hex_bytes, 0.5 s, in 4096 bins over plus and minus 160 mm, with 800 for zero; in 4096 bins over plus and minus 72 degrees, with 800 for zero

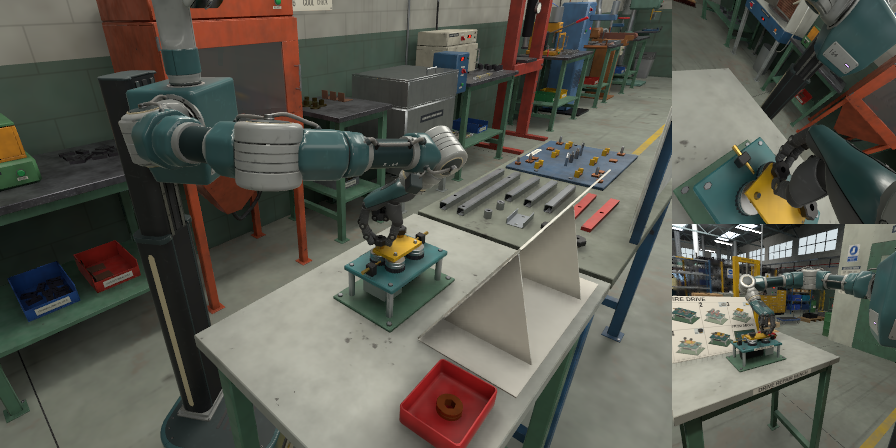R 81 426 744, 0 100 0, -90 0 44, 20, tips 14 30 124, 24 64 125, 6 65 125, -9 40 63, -21 40 56. Base. Camera 566, -1 46 89, 100 3 0

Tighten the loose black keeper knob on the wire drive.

7FA80A7F77FA809EA6F208008008008008008008008008007FB8007DB80180F7DA800800800
